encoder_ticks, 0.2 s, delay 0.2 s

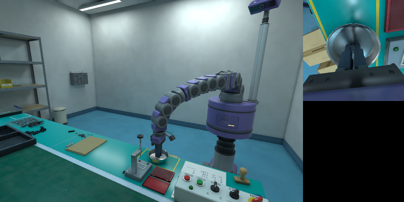R joints 9 31 11 4 1 23 52, 654 -292 32, 0 0 -100, 99 11 0, 11. Torso joints 130. Base. Camera 1322 91 520, -82 -53 -21, -55 84 1
2146,2402,2177,2098,2064,2311,2641,11,130,0,0,2048

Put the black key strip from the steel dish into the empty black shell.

2132,2335,2181,2167,1976,2281,2595,8,130,0,0,2048
